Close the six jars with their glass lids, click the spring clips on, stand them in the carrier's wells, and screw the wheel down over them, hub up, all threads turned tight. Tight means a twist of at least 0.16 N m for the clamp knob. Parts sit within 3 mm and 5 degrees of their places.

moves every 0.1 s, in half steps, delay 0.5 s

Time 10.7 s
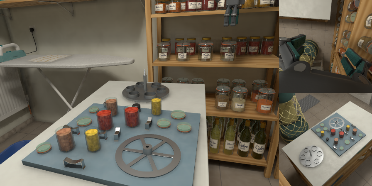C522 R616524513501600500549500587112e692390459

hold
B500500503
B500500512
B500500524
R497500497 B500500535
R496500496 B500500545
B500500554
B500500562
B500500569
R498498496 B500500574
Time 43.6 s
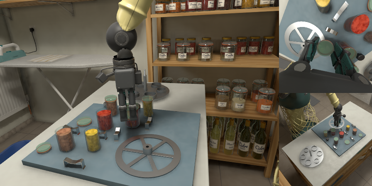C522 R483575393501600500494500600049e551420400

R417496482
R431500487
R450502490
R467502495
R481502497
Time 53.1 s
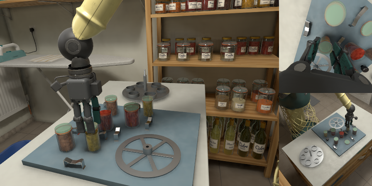C522 R460579383500600500516500599042e541433393

hold
hold
hold
R501496499500500500500
R501492499
R500484500
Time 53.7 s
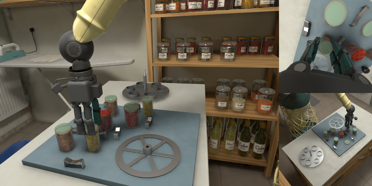C522 R460579383500600500516500599049e541434393

R500472503
R498464509
R493460517
R485464532500502500517
R481476545
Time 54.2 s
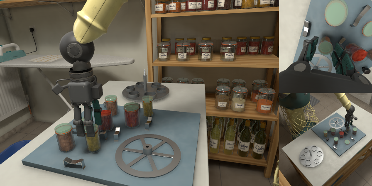C522 R460579382500600500516500599054e542433394

R475494558
R469512571500502500500
R465530579
R464542583500502500500
R466546580500502500500
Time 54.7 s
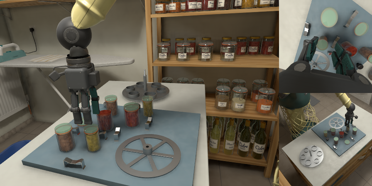C522 R457569388500600500516500599058e544428398

R469546574
R474542562501502501500
R479536551
R484530536501502501500
R490524523
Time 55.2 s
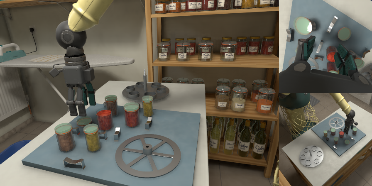C522 R448576408500600499518500598071e536438412

R494514513
R498506506
R500502500
hold
hold
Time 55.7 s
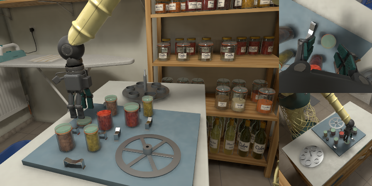C522 R442586423501600500520500598071e530447420

R500500500
hold
hold
R500508500
R500518500
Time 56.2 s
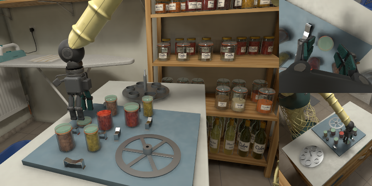C522 R442588424500600500520500598071e530448420

R500530500
R500532500
R500524500
R500514500
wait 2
R500498500500500500477
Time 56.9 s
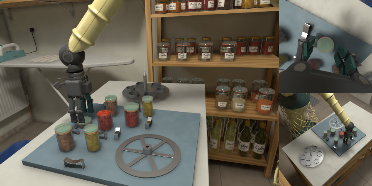C522 R442593424500600500520500598071e528452420

hold
hold
hold
hold
R501496499
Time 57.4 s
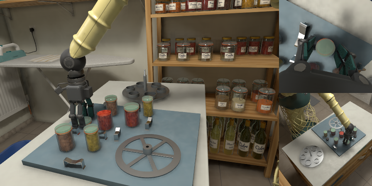C522 R442596424500600500520500598071e527453420

R501490499
R501476499
R503462500
R510446495
R518436492
R532430485500502500500
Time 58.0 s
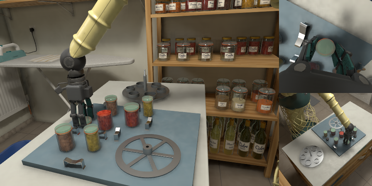C522 R442595424500600500520500598056e528453420

R546434479
R555446474499502499500
R561462471
R558480471500502497500
R552492474501504499500
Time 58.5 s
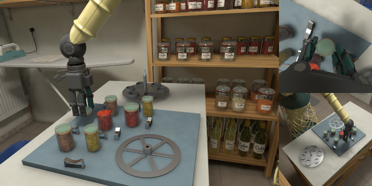C522 R446580422499600500520500598056e534440419

R540500482
R529504488
R514504494
R505504497
hold
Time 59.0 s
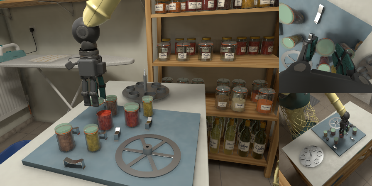C522 R461571415500600500523500597056e544426414

hold
hold
hold
hold
R500510500
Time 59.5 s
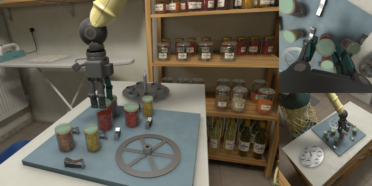C522 R465572413500600500523500597056e545425412

R501522499
R499530499
R499528499
R500520500
R500512500
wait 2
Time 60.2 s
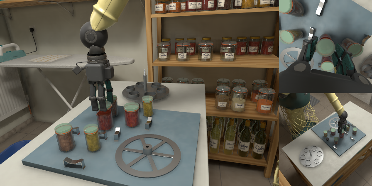C522 R465577413500600500523500597056e543427412

R501504499500500500511
hold
R500504500
hold
R500496500
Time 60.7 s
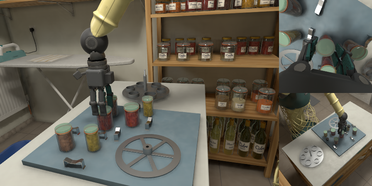C522 R465579413500600500523500597056e542429412

R501492499
R501486499500502500500
R501476499500504500500
R503470497500510500500
R505468494500516500500
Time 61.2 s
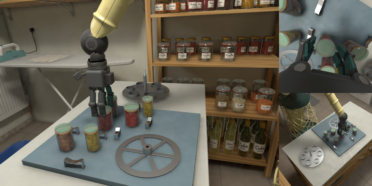C522 R465580413500600500523500597067e541429412

R508468491500520500460
R509468490500526500500
R512476489500532500500
R512484487500536500500
R510490485499536499500
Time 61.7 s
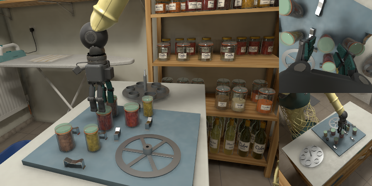C522 R465574413500600500530500595067e545425410

R510492485499536499500
R512492487500538500500
R512492487500538500500
R512492487500536500500e511496472
R512492487500536500500e511492488
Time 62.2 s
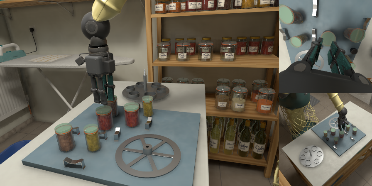C522 R468568409500600500557500582027e549421402

R512494487500538500500e510490498
R512492487500538500500e508490500
R512492487500538500500e510490498
R510492485500538500500e510490498
R512494487499536499500e508492500
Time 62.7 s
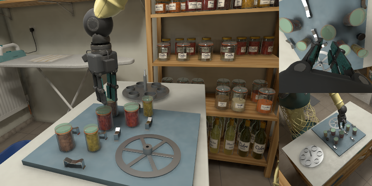C522 R471566406500600500582500557027e552420394

R512498487499536499500e507494501
R511508488500534500500e501500499
R509522490500530500500e494506500
R509538490500526500500e484516499
R507552493500522500500
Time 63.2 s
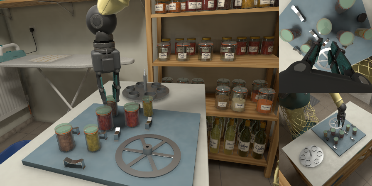C522 R474564402500600500597500524027e555417394

R504558496500514500500
R501558496500508500500
R503550497
R501538499
R500524500
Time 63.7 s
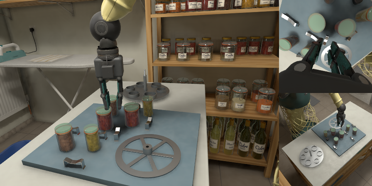C522 R477572399500600500600500496027e552420393

R500512500
R500504500
hold
hold
hold
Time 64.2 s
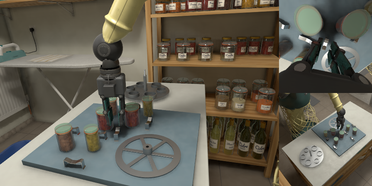C522 R477584399500600500600500493027e546428392

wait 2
R501508499
R501518501
R501528501
R500532500
R501526499
R500514500
hold
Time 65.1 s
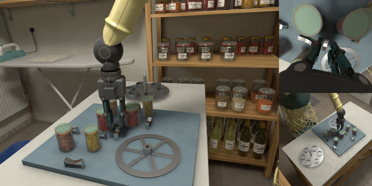C522 R477586399500600500600500493027e545429392

hold
R501500499500500500473
hold
hold
hold
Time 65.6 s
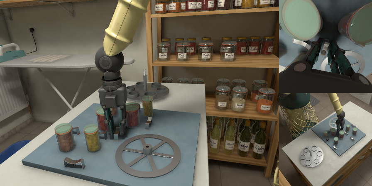C522 R477592399500600500600500493027e542433392

hold
R500496500
R500490500
R500476500
R499462499
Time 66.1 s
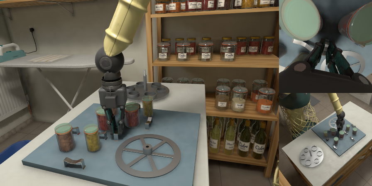C522 R477592399500600500600500493014e542433392

R494446495500498500500
R491438489500494500500
R478432480500490500500e526466507
R469434472499486499500e517474523
R457446467499482499500e507488517
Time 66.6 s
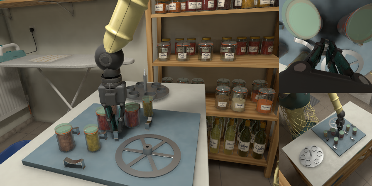C522 R477587399500600500600500493014e545430392

R452462460500480500500e497502503
R452478460500482500500
R458490463500482500500
R469500475500486500500
R479504484499492501500
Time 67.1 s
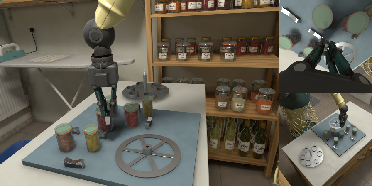C522 R470570393500600500600500504014e550422394

R490504491499496501500
R497504495
hold
hold
R500498500
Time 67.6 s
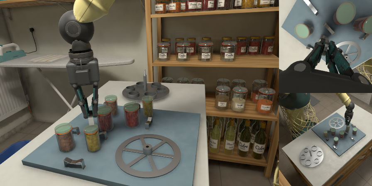C522 R460568385500600500598500518014e547427393

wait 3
R500508500
R501516501
R501524501
R500526500501498501500
R500526500
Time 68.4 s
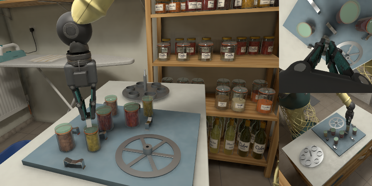C522 R460568384500600500598500519014e546427392

R500526500500500500500
R500526500
R500524500
R500526500
R500528500
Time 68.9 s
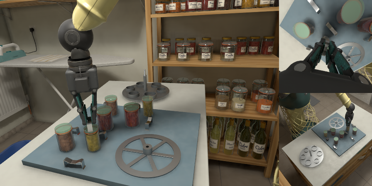C522 R460574384500600500598500519014e544431392

R500522500
R500514500
R500498500
R501482501
R501474501
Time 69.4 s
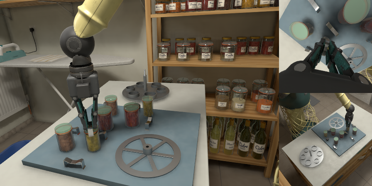C522 R460576384499600500598501519014e543432392

R500476500
hold
R500496500
hold
R501496499
